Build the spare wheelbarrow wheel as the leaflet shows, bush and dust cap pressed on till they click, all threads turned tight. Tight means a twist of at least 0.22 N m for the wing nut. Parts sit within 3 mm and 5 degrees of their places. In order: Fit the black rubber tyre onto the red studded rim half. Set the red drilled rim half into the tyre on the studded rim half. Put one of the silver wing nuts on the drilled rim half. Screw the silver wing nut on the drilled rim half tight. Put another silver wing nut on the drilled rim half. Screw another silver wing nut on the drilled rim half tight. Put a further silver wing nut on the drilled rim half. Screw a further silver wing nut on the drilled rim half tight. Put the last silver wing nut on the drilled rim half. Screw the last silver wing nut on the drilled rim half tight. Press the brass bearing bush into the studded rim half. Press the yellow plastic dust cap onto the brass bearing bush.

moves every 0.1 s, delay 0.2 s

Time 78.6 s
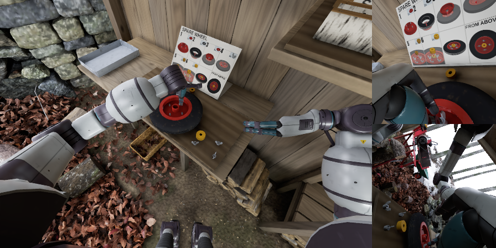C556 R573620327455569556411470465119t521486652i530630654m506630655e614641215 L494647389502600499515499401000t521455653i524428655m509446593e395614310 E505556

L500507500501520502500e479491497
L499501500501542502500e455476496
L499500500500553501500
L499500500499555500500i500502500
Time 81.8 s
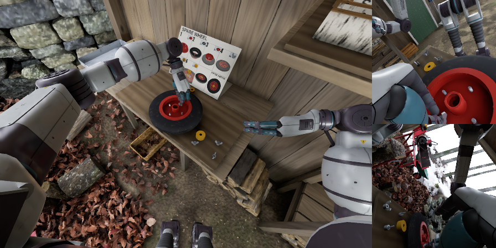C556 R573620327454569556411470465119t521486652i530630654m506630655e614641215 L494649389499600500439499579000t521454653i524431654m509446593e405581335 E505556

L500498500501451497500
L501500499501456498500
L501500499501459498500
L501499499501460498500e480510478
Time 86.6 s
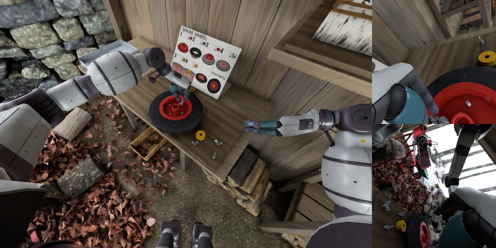C556 R573620327454569556411470465119t521486652i530630654m506630655e614641215 L493647390498600499400498493000t521455653i524429655m509446593e382588320 E505556

L500499500501460499500
L501500500501460500500
L501501499501459500500
L501500499502456500500
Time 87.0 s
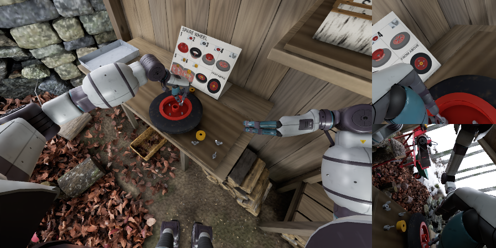C556 R573620328455569556411470465119t521486652i530630654m506630655e614641215 L493647389500600499425499434000t521455653i524429655m509446593e378598311 E505556

L501500499501453500500
L501500499501448500500
L501501499501443501500
L501508499501447501500e554530508
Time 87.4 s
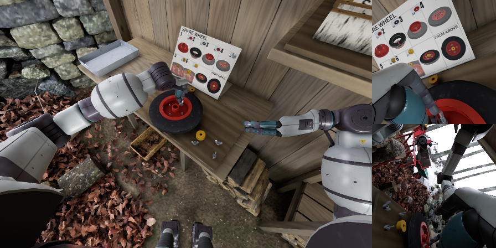C556 R573620327455569556411470465119t521486652i530630654m506630655e614641215 L493647389501600499470499405000t521455653i524429655m509446593e384606309 E505556

L502517499501457502500e548525506
L501518500500482502500e522512501
L501510500500512502500e490497497
L499501501501537502500e461481495
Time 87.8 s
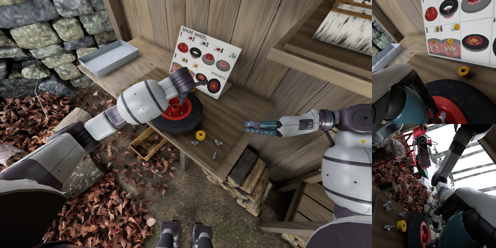C556 R573620327455569556411470465119t521486652i530630654m506630655e614641215 L493650389502600500540499408000t521455653i524429655m509446593e403618311 E505556

L498502499500551501500i500501499
L499501499500555500500
L500500499499553499500e456467496
L500500500499550499500
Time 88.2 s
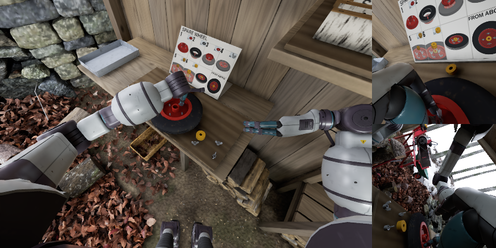C556 R573620327455569556411470465119t521486652i530630654m506630655e614641215 L494653389499600500502500400000t522455653i524427656m509446593e393613309 E505556

L500500500499545498500
L500500500499542498500i501503499
L500500500499540499500
L500500500499539499500e497468519
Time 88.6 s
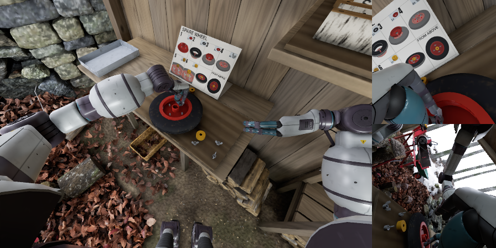C556 R573620327455569556411470465119t521486652i530630654m506630655e614641215 L494653389498600500436499423000t522455653i524428655m509446593e379600310 E505556

L500500500499539499500t498500500e502462524
L499500501499539499500
L499500501499540499500e520491520
L500502500498541500500i500504499
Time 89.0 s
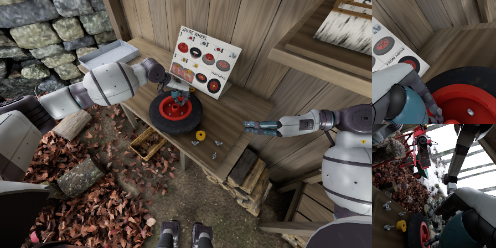C556 R573620327455569556411470465119t521486652i530630654m506630655e614641215 L494653389499600501405499469000t522456653i524427655m509446593e378588317 E505556

L500500500499544501500
L500501500499549501500
L500501500499555501500t500499500e552494530
L501501499499558502500i500505499
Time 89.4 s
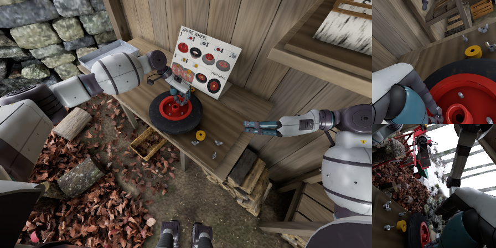C556 R573620327455569556411470465119t521486652i530630654m506630655e614641215 L493653389500600501404500526000t521456653i524427655m509446593e388586325 E505556

L501500499499557502500t500499500
L500500499499549502500i500505499e547487522
L500500499499536502500t500498500i500505499
L499500500500520502500
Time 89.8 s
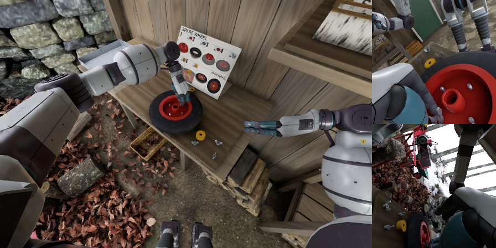C556 R573620327455570556411470465119t521486652i530630654m506630655e614641215 L493653389501600501451500587000t521456654i524428655m509446593e408583336 E505556

Lt500497499
L499500500t501497499
hold
Li500503499
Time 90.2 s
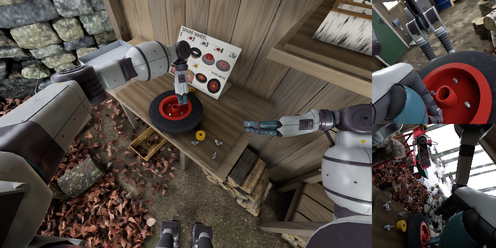C556 R573620327455569556411470465119t521486652i530630654m506630655e614641215 L493653389501600500483500599000t521455654i524429655m509446593e417580340 E505556

L500498500500496500500
L500494501500483500500
L499489501500468500500t499500500i500502499e471502491
L498487501500454499500e456503483
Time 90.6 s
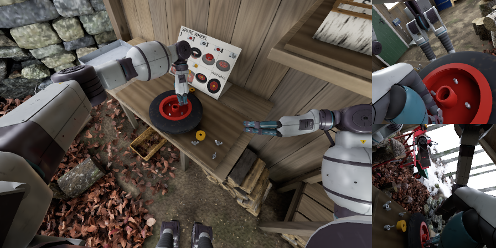C556 R573620327455569556411470465119t521486652i530630654m506630655e614641215 L493653389500600500481500598000t522454653i524430655m509446593e417580339 E505556

L498489500500445499500t500501500i500498500e446506476
L499493500500442498500t500501500e443508471
L500497499500444498500t500501500i500497501e446507469
L500498499500449497500
